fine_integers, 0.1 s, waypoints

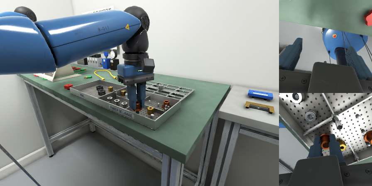R 426 -239 38, 0 0 -100, 94 -34 0, 19. L 342 296 99, 0 0 -100, 0 -100 0, 94. Base. Camera 131 -497 224, 72 60 -36, 64 -77 -2
42596,-23854,3751,-25656,-18071,-12,1879,34200,29603,9865,-31404,-10,-29,9400,0,0,0

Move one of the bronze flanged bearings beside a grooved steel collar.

42600,-23849,3173,-25624,-18128,-21,18,34113,29551,9838,-31422,-21,-5,9400,45,0,0
